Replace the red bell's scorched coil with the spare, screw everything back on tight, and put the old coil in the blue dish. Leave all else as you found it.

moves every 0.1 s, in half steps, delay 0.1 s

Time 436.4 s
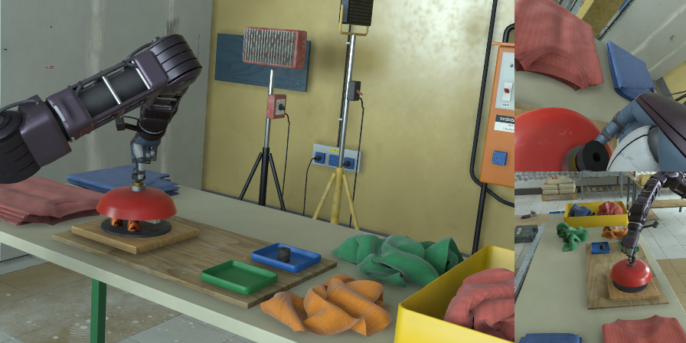C512 R438590639500600500472500596015t512520604i512557605m506538553r492536547l482535543e459518558

R498498499500548500500e436436518
R498498499498552499500e454460514
R498498499498554499500e468476512
R500498500500558500500e473486513
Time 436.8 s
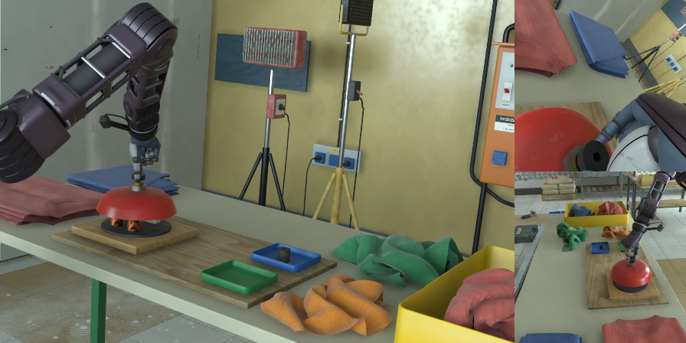C512 R438590639500600499502501600015t511520604i512557605m506538553r492536547l482535543e450509561

R500498500501560498500e484498512
R498498499501572498500e499516518
R498498499500596500500e509538534
R500498500502618501500e505554550
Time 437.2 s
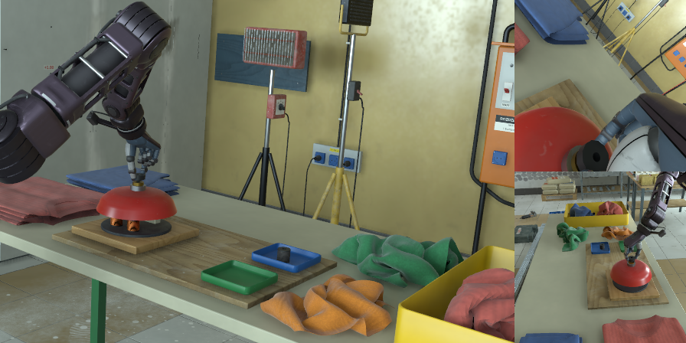C512 R438590639500600500548500588015t512520604i512557605m506538553r492536547l482535543e447509564

R499498497500624500500
R499500497498624499500e431518569
R497500496499622497500e405506567
R496498498501598498500e415504552
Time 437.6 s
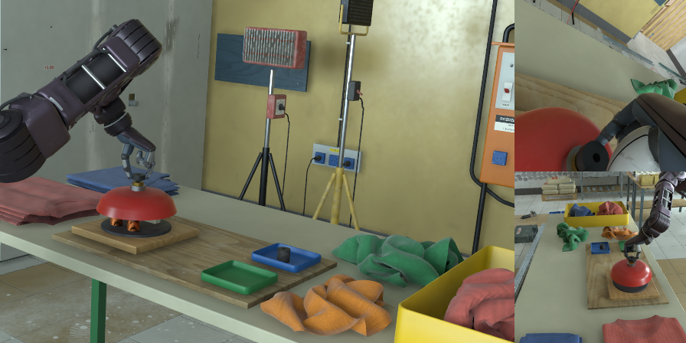C512 R438591639500600500600500508015t512520604i512557605m506538553r492536547l482535543e437517579

R496498498501550498500
R497498496500514500500
R497498496
hold
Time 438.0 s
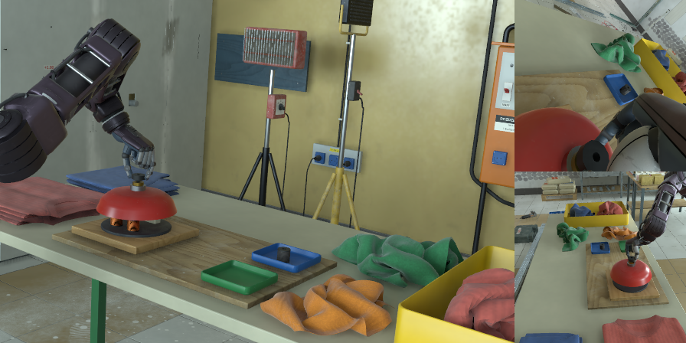C512 R438590639500600500599500485015t512520604i512557605m506538553r492536547l482535543e431517583

R496498498500494500500t501508498i501491498
R496498498500488500500t499500500i500499500
R496498498499464502500t500498500i500502500
R499498497499428502500t499496500i500503500e548484462
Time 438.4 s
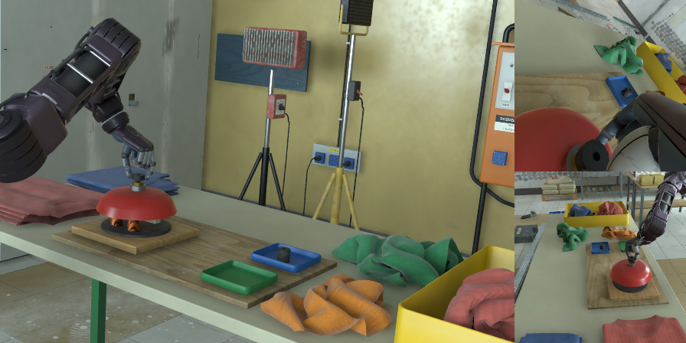C512 R438590639500600500600500491016t512520604i512559605m506538553r492536547l482535543e431517582

R499498497500400500500e577490446
R498500499500390500500e604516438
R498500499502390501500i500501500m500499501r500500501l500499501
R500500500502392501500t500499500
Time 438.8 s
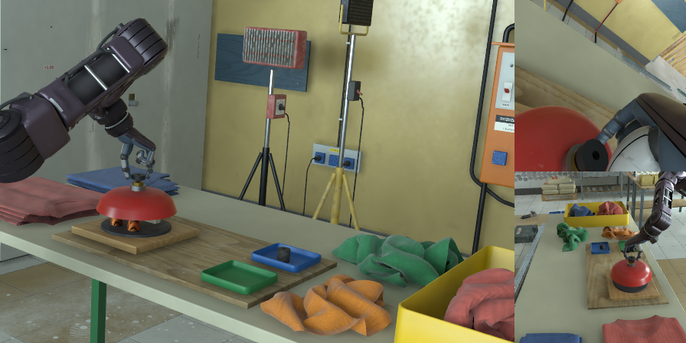C512 R438590639500600499582500557021t511516604i512562605m506538553r492536547l482535543e445516573

R496498500500390500500t501499500m500499504r500498502
R496498498499390502500i501501500m500499506r500497503l501499504
R498498499501396503500t501499501m500499506r500499505l500499503
R499500502502406501500m500500505
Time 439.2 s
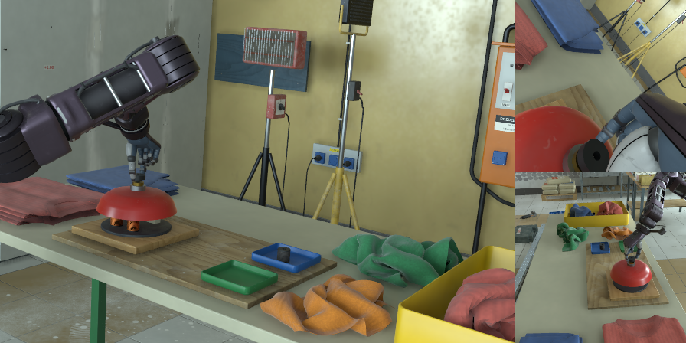C512 R438590638500600499509501600022t512515604i513563605m506536558r492533551l482533546e464524558

R498500504502410501500l500500501e545584483
R499500502500410500500m500500502r500500503l500500501e542610493
R501500498500406500500r500500502
R499500497500400500500m500500501l500500501
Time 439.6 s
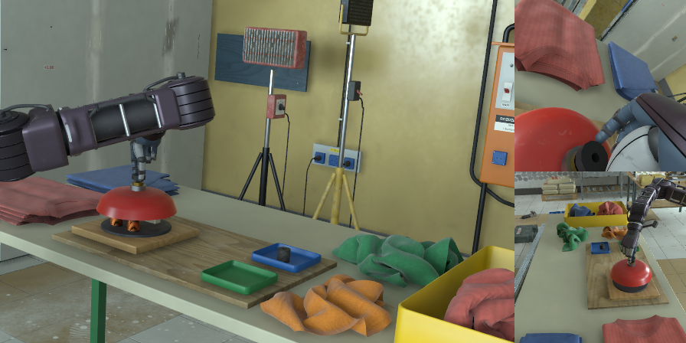C512 R438590639500600499455501589022t512515605i513563605m506536561r492534554l482533547e470538556

R496500500500394500500l501500503
R496500500502408501500e471532555
R496500500502430501500e469502545
R496498498501448498500
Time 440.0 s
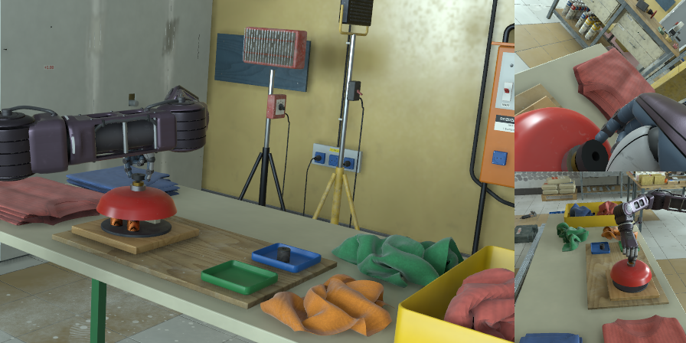C512 R438590639499600500409499542022t512515605i513563605m506537562r492534555l482533550e467550565

R498498499501454498500e467480539
R497500501500456500500e459456539
R499498502501472498500e467454528
R498496499501488498500
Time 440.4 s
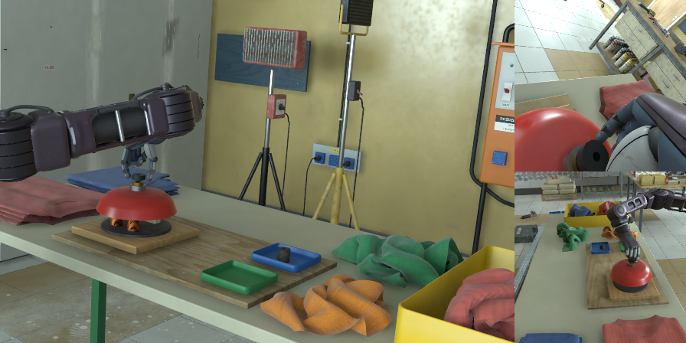C512 R438590639499600500401499511022t512515605i513563605m506537562r492534555l482533550e460545573

hold
hold
R497500501501502498500t500506500i499496500
R497500501501504498500
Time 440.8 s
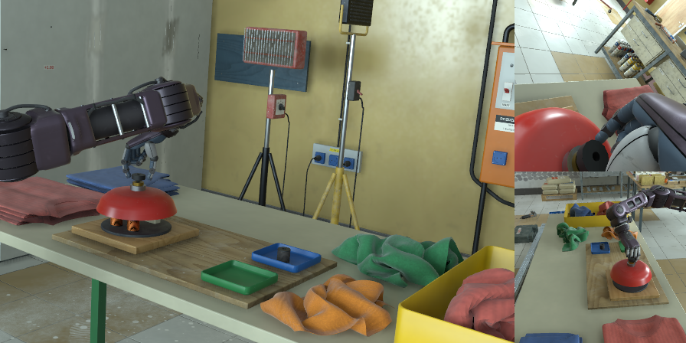C512 R438590638500600500400500508022t512515605i513563605m506537562r492534555l482533550e459542574

R498500499498508499500i500496500
R498500499500510500500t500505500i500495500
R496500500500516500500t501504499i501496499
R496500498500528500500t501511497i501489497m500500498r500500499l500500498
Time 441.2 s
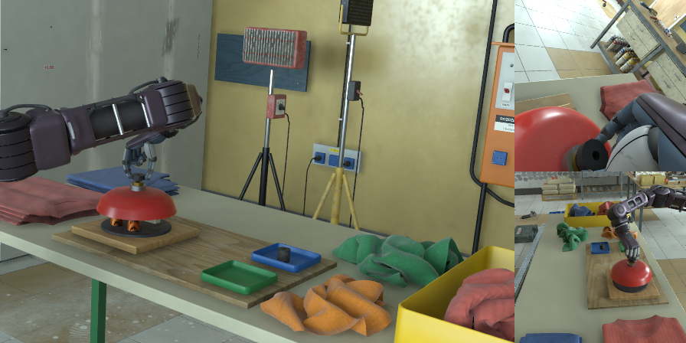C512 R438590639500600500401500514016t512520605i512560606m506537562r492534555l482533550e459542573

R498500499499562497500t502518494i502484495m500500497r500500497
R498500499501598498500t503519494i502484495
R498498499503616499500t503518495i503483496m500500497l500500498
R497498501502614501500m500500497r500500498e491406454
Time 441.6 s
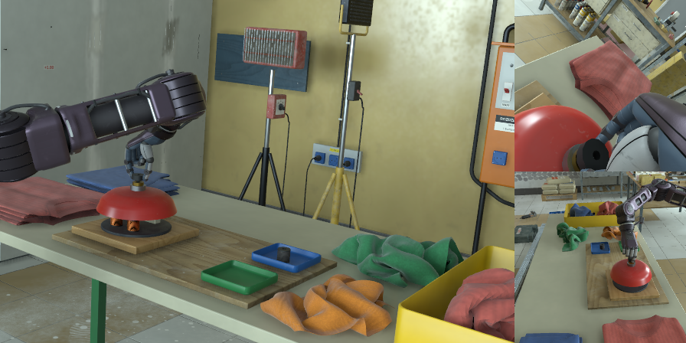C512 R438591639501600499421501562013t512522604i512559605m506537559r492534552l482533548e465537564

R496498500502590501500i502482495r500500498l501500498
R496498500502566501500m500500497r500500498
R496498500500550500500i501483495r500500498l500500498
R498498499500548500500e437434516
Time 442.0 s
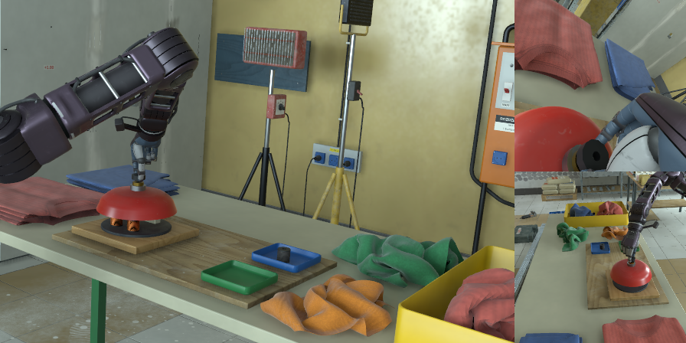C512 R438591639500600500473500596014t512521604i512558605m506537555r492534550l483533546e457515559

R498498499498548499500i503484495m500500498r499500498l500500498e452456513
R498498499498550499500e467474510
R498498499500556500500e471482512
R497498501501560498500i502483495m500501499r500501499l500501499e480490512
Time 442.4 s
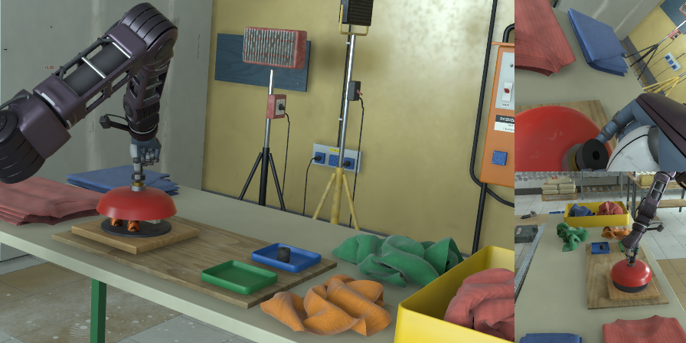C512 R438591638500600499503501600014t512521604i513558605m506537554r492534548l482533544e450509561

R497498501501560498500e493504512
R497498501502576501500e505524521
R497498501502600501500e510544537
R497498501500618500500e493550555
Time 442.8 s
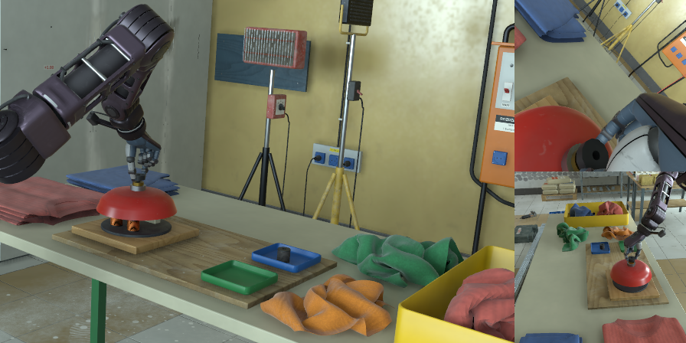C512 R438591638500600500551500586014t513521604i512558605m506538553r492534548l482534543e448510564

R497500501500622500500
R497500501500624500500r500501499l500501499e422512569
R498500499498624499500e401504569
R497498501499592497500e416502550
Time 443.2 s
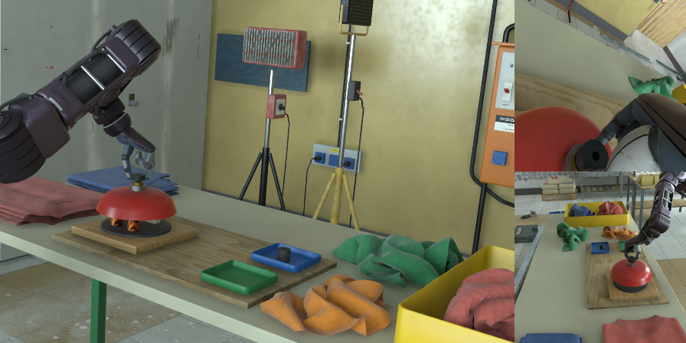C512 R438591639500600500599500516014t513521604i512558605m506538553r492535547l482535543e441517576

R497498501501544498500
hold
hold
Ri503485496r500501500
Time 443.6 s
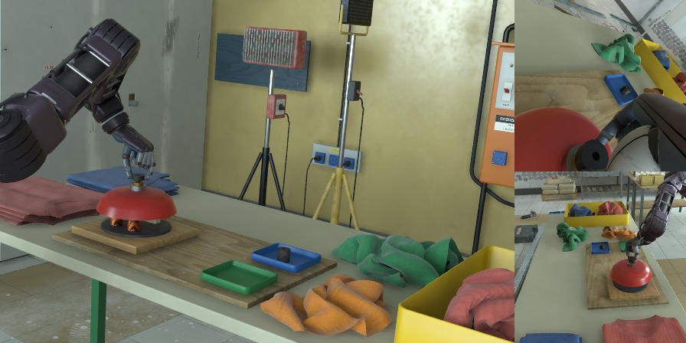C512 R438591639500600500599500486014t512521604i512558605m506538553r492535547l482535542e431517583

R498498499499494502500t501508498i501492498
R498498499499482502500t500499500i499500500r500499500
R498498499500448500500t500497500i500502500r500499500e533486472
R498498499500412500500t499496500i500504500
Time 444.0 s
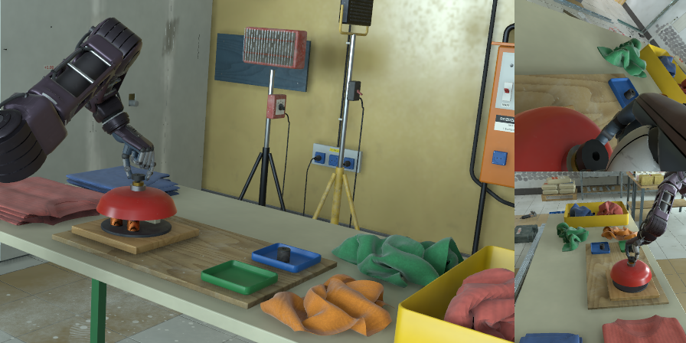C512 R438591639500600500600500502017t513519605i512559605m506538553r492535547l482535542e434516580

R496500498500394500500t499496500i500504500e589500441
R496500498500390500500e608526435
R500500500502392501500t500498500i500501500
R500498500501392503500m500499503r500500502l500500502
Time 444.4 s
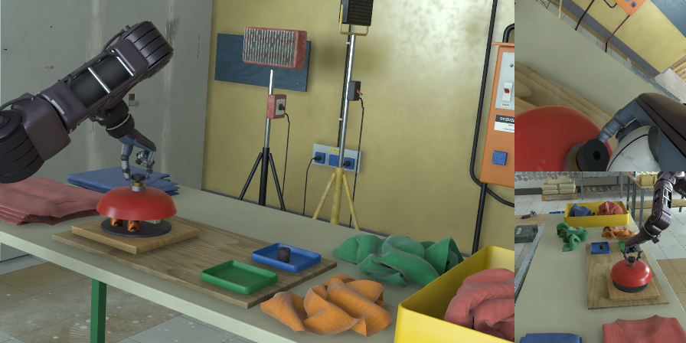C512 R438591639500600499576500565022t512516605i512563605m506538553r492535547l482535542e448517571

R498498499499392502500m500500505r500499503l500499502e565524439
R498500499500392500500m500500505r500499506l501498505
R498500499502400501500m500500505l500499503
R497498501502408501500m500500504l501499504e548568474
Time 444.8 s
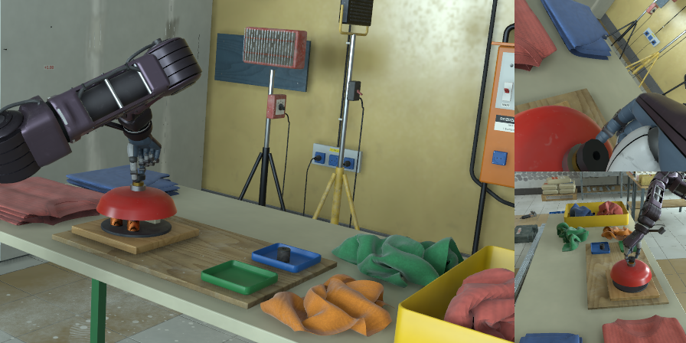C512 R438591638501600499509501600023t512515604i512563605m506537558r492534551l482534546e462523559

R499498502502412501500m500499504r500500502l500499503
R500502500500410500500r500500502
R500502500500406500500
R497500501500400500500r500500502l500500501
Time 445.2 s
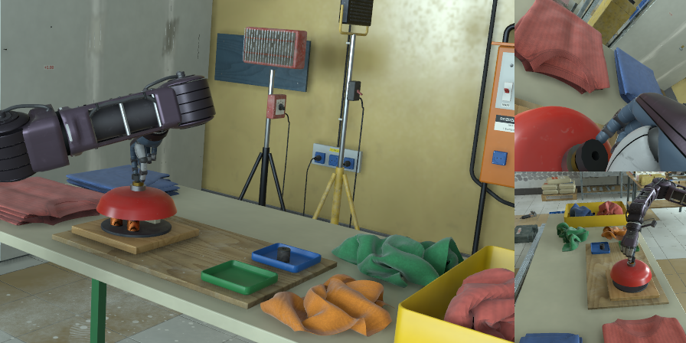C512 R438591638500600500448500586022t512515604i512563605m506536562r492534554l482533549e470537556

R496500500500400500500
R496500500502416501500
R496500498500438500500e471510541
R496498498501450498500e470490538
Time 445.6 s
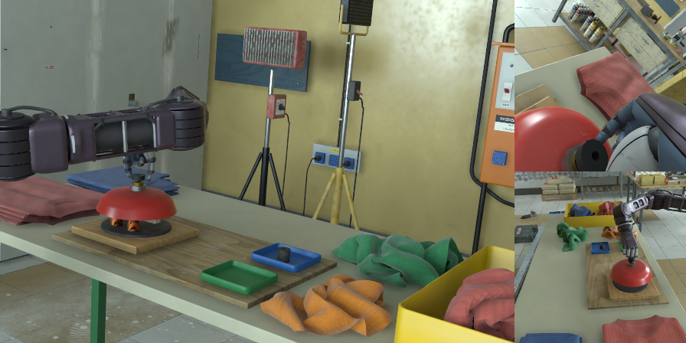C512 R438591639499600500406499534022t512515604i512563605m506536562r492534556l482533550e465549568

R496498498501452498500e464470542
R497498501501462498500e463456535
R499498502501480498500
hold
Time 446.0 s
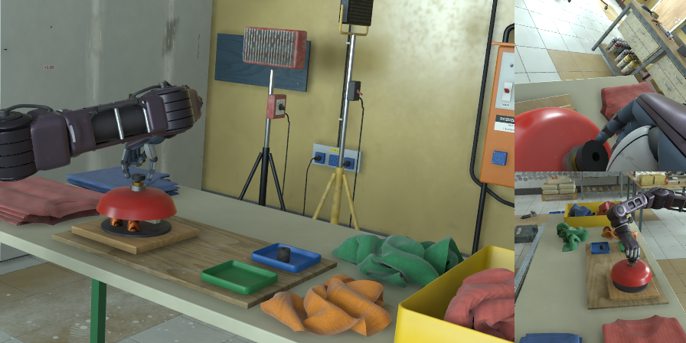C512 R438590639500600500400500510022t512515604i512563605m506536562r492534556l482533550e460544573

hold
hold
R496498498500502500500t501505500i501495500
R496498498498504499500
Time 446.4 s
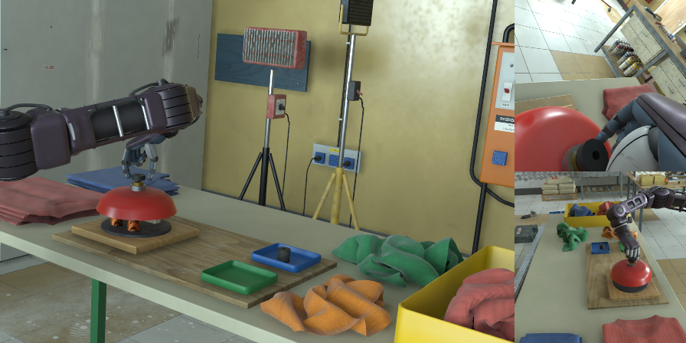C512 R438591639500600500400500509022t512515604i512563605m506536562r492534556l482533550e459543574

R498498499500506500500t500505500i500495500
R497500501500510500500t500504500i500498500
R498500499500516500500t500502500i500497500
R498500499501528498500t501509498i501491498m500500499r500500498l500500499e516484479
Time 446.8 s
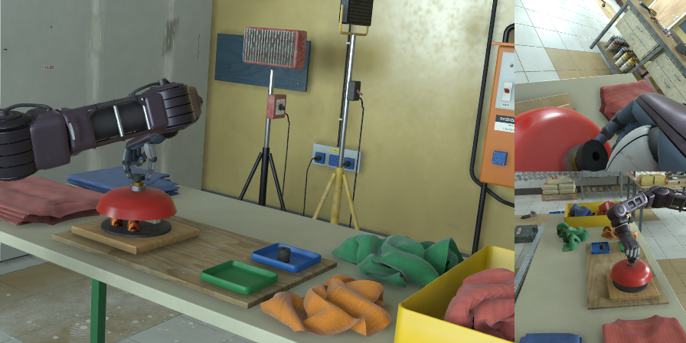C512 R438591639500600500401500515016t512519605i513560605m506536562r492534556l482533550e460543573

R498500499499562497500t502515496i502484496m500500497l501500498
R498500499499598497500t502517495i502482495r500500497
R498498499502614501500t502518495i502481494m500500497l501501498
R498498499502614501500m500500497r500500498l501500498
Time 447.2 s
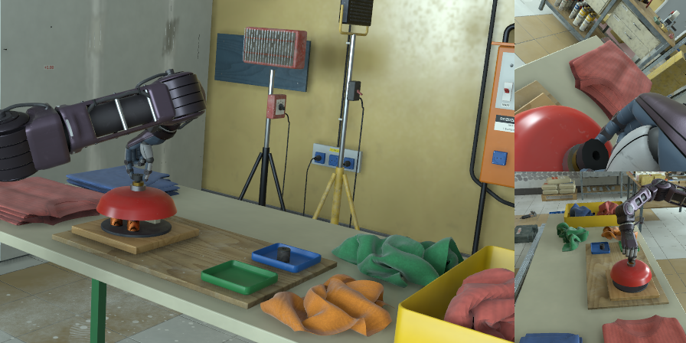C512 R438591639501600499421502561014t512521604i513558605m506536559r492534553l483533548e465537564

R496498500502592501500r500500498l500500498
R496498500502568501500m500500497r500500498l500500498
R497498501500554500500
R498498499500550500500m500500497r500500498l500500498e431426519
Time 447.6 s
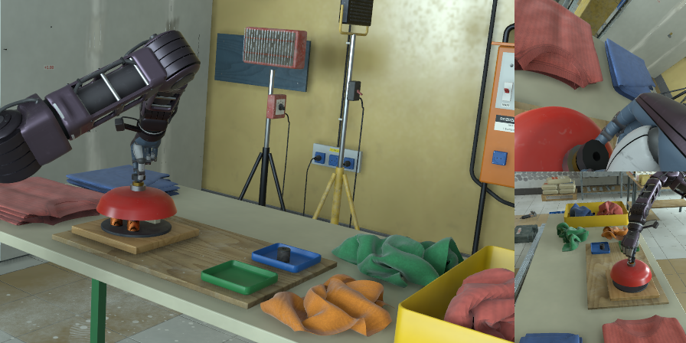C512 R438591639500600500474500597014t512521604i512558605m506536556r492534551l482533546e458516559

R498498499501548498500e447450514
R498498499500550500500m500501498r499500498l500501498e463470510
R498498499500556500500e471482512
R498498499500560500500e480492512
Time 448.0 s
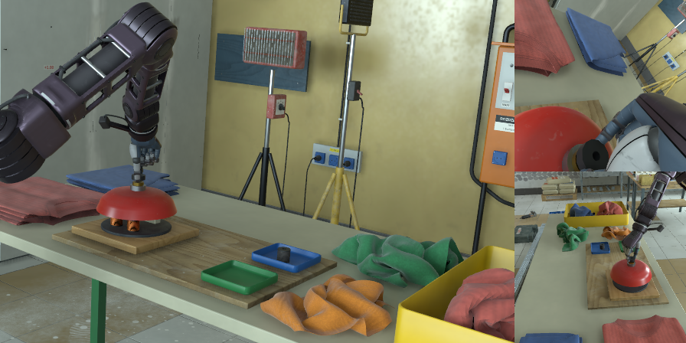C512 R438591638500600499510501599014t512521604i512558605m506537553r492534549l482534544e449508562

R497498501501562498500m500501499r500501499l500501499e495506513
R497500501500578500500e506526522
R497498501500602500500e509546539
R500498500500618500500e490550556
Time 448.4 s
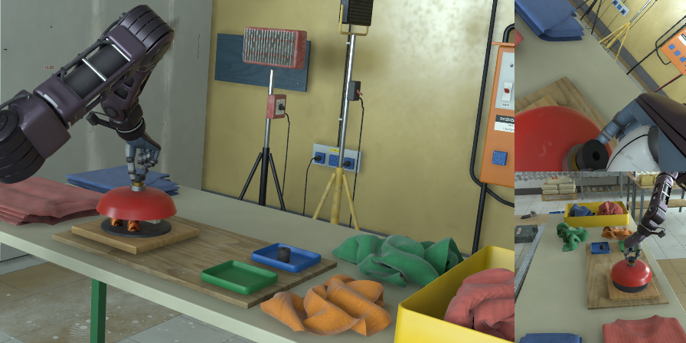C512 R438591639500600500553500585014t512521604i512558605m506538552r492534548l482535543e448510564

R498500499500622500500r500501499e453528566
R498500499499624497500e419510570
R496500498499620497500e402506568
R496498498501588498500e422504547
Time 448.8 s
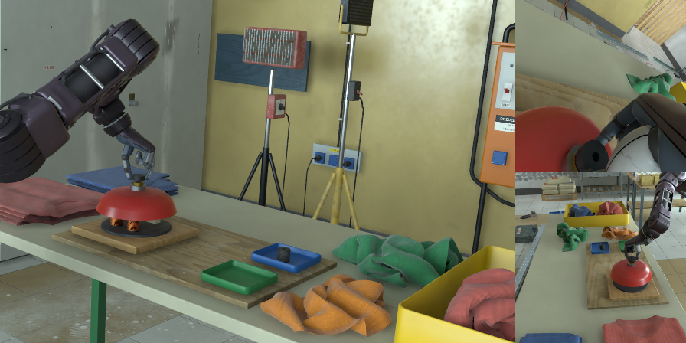C512 R438591639500600499599500514015t512520604i512557605m506538552r492535547l482535543e441517577

R496498498500540500500
R498498499500508500500
hold
Rt502517495i503484495r500501500
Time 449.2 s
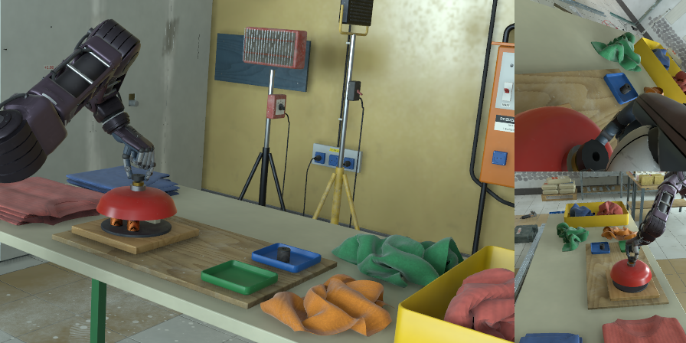C512 R438591639500600500599500486015t512521604i512558605m506538552r492535547l482535543e431517583

R498498499500494500500t500507498i501493498
R496498498500488500500t500499500i500501500r500499500
R498498499500460500500t500497500i500502500r500499500
R498498499500422500500t500495500i500504500e551482460
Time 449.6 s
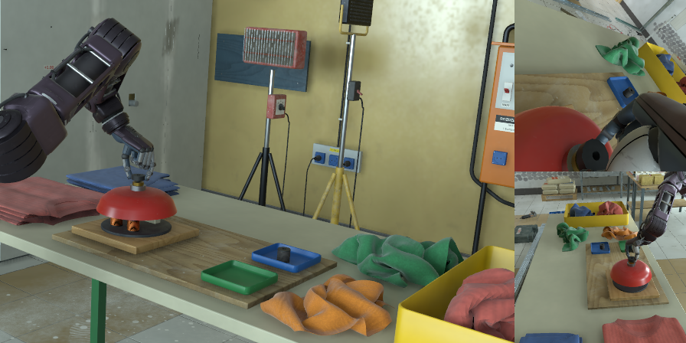C512 R438591639500600499600500498017t513519604i512560605m506538552r492535547l482535543e433516581

R499498497500398500500e580492443
R497500496500390500500t500497500e605520436
R498500499500390500500t500498500m500499502r500500501l500500501
R499498502502392501500t500499500m500499505r500499505l501498502
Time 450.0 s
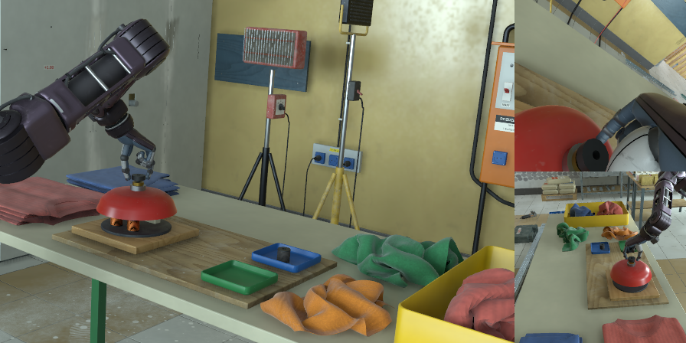C512 R438591638500600499580500560022t512516604i512563605m506538552r492535547l482535543e446516572

R497498501502390501500r500499504l500498504
R496500498499390502500m500500505l500499503
R498500499499396502500m499500505r500500502l500500502e548534458
R499498502502406501500m499500505l500501503e545554472
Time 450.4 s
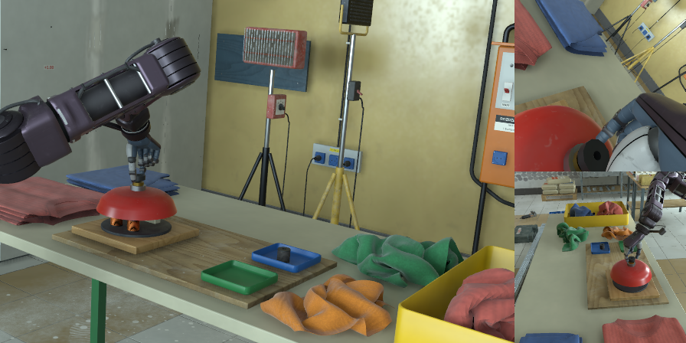C512 R438591638500600499514501599022t512515604i512563605m506537558r492534551l482533546e462523560

R499498502502412501500r500500502e545582483
R502500501500410500500r500500502l500500502
R501502498498408499500
R498500499500402500500r500500502
